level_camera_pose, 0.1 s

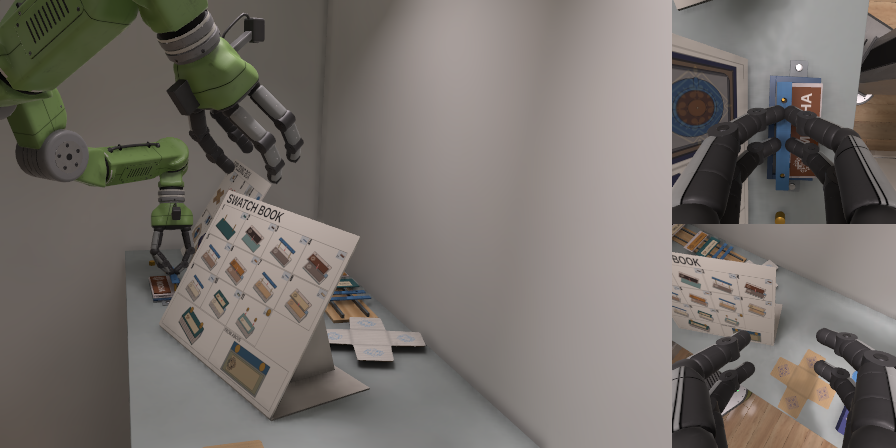R -87 96 751, 40 79 46, 76 0 -65, 63, tips 18 -40 147, 18 40 147, -18 40 147, -18 -40 147. L -345 439 1382, 8 97 -24, -94 0 -34, 0, tips 18 6 146, 18 -7 146, -18 -10 146, -18 9 146. Base. Camera 496, 1 22 97, 100 -6 0
R478524438540579546576500435063t500500500i500500500m500500500r500500500 L414610595508597476406500466000t500500500i500500500m500500500r500500500 B500500500

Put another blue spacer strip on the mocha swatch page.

R478524438540579547576500435064i500501500r500501500 L414610595509597476406500466000t500497499i500503498m500505498r500495498
